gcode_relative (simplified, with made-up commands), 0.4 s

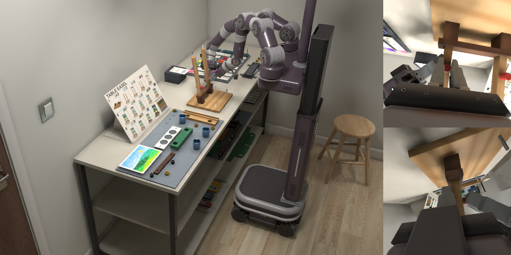R 525 -68 899, -11 70 -70, -99 0 16, 0. L 480 -55 924, 70 -1 -71, 1 100 0, 17. Base. Camera -353 2124 2112, 34 -76 -56, -91 -41 0

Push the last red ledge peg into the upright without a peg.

T1 G91 G1 X2.5 Y0.0 Z-0.6 A-0.2 B-0.2 C-0.3 S0.0
T2 G91 G1 X-3.7 Y0.6 Z0.9 A-0.1 B-0.3 C-0.2 S0.0
